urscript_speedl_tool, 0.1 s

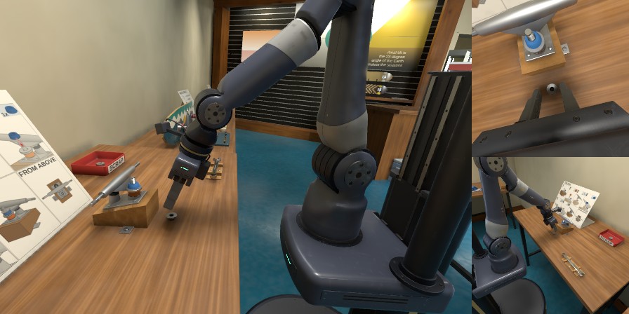R -126 268 459, -38 93 0, -1 -1 100, 37. Base. Camera 323, 2 33 94, 100 -7 0

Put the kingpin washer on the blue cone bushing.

speedl(in_tool([-0.027, -0.004, 0.052, 0.01, 0.11, -0.01]), a=5)
rq_move(170)
set_base([0.000, 0.000, 0.00])
